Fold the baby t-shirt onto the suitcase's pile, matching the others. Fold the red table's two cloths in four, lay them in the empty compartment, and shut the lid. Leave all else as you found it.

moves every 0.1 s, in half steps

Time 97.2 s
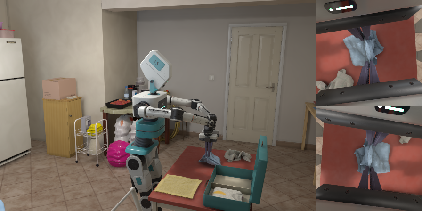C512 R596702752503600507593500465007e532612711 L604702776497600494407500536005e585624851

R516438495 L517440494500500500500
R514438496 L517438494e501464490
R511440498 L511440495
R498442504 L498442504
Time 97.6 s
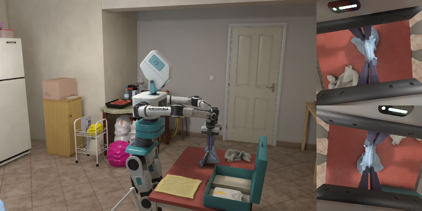C512 R599690751503600507593500465007e532606711 L607690774497600494407500536005e585617850

R481442511e489462493 L483444510
R473444514e485460491 L476444515
R473446517e486464492 L474446518
R466458521 L468456520
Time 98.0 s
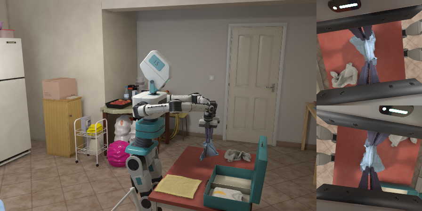C512 R594676754503600507594500465007e529598709 L603676777498600493407501536005e586611855

R460468522 L460466522
R456472524 L455472523
R457474522 L458476523
R473484514 L473486514
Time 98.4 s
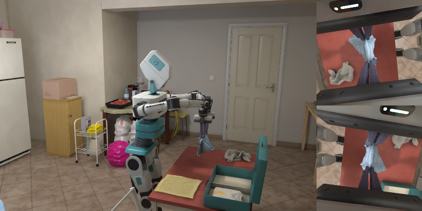C512 R585669759503600506594499465007e525593706 L594669782498600493407501536005e586607861

hold
L500500500
hold
hold
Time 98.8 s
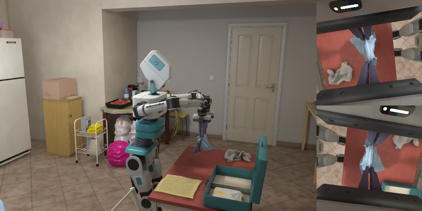C512 R584669759503600507593500465007e525593706 L593669783497600494407500536005e586607862

hold
hold
hold
hold
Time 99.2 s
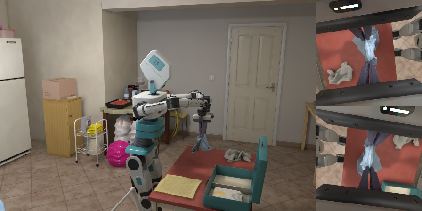C512 R584669759503600507594500465007e525593706 L593669783497600494407500536005e586607862

hold
hold
hold
hold
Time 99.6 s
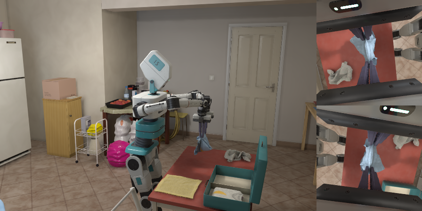C512 R584669759503600507594500465007e525593706 L593669783497600494407500536005e586607862

hold
hold
hold
hold
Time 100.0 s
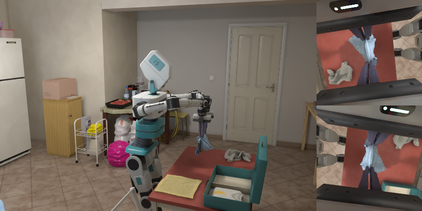C512 R584669759503600507594500465007e525593706 L593669783497600494407500536005e586607862

hold
hold
hold
hold
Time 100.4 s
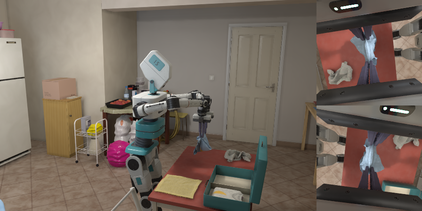C512 R584669759503600507594500465007e525593706 L593669783497600494407500536005e586607862

hold
hold
hold
hold
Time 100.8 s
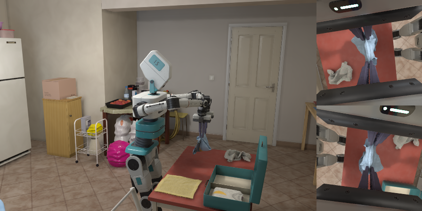C512 R584669759503600507594500465007e525593706 L593669783497600494407500536005e586607862

hold
hold
hold
R475510508503500510500 L475510508503500510500e500498500
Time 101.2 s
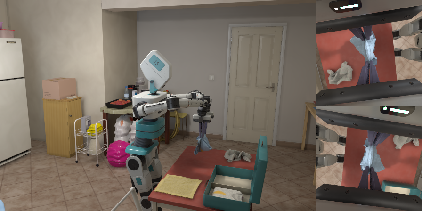C512 R584669759503600507594500465007e525593706 L593669783497600494407500536005e586607862

R449520517507498519500 L449520517507500519500
R443522521507498524500e503514498 L441522522507502524500
R441522522508498525500e504516500 L441522522508502525500
R441522522510498524500e502518496 L441522522510502524500
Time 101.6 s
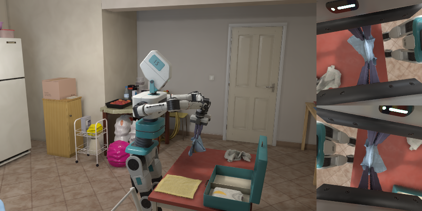C512 R572673764486598512593517466007e526596706 L581673787482598499408483536005e586610863

R441522519510498524500 L440522520510502524500
R441520519508498525500 L440522520510502524500
R446522519507500524500 L446522519509502523500
R468530513507500515500 L470530512505502516500
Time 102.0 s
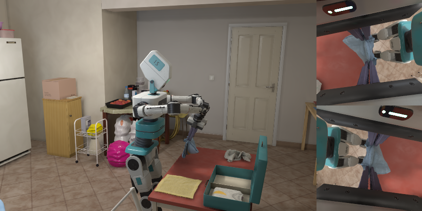C512 R559678768469593519588536469007e527602705 L568678792465593507413465535005e587616862

R492538502504500507500 L492538502503500510500
R503542498501500506500 L503542498501500506500
R506542499e511520510 L505542497502500503500
R504542500502498503500e511520510 L504542500502500503500
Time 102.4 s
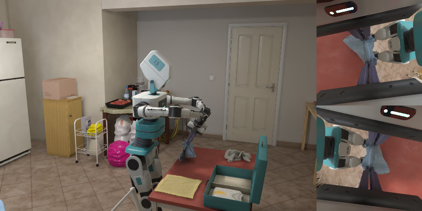C512 R558687768464591520586541470007e529608706 L567687792459591509416459535005e586622861

R503538498502498503500 L504538500
R502524499 L502524499
L500508500500500500500
hold
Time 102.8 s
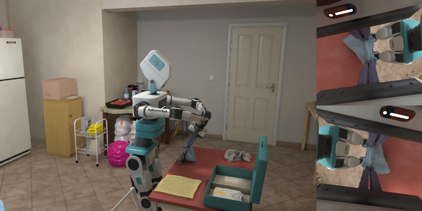C512 R559693768462590521586543471007e530611707 L568692792459591509416458535005e586624860

hold
hold
hold
hold
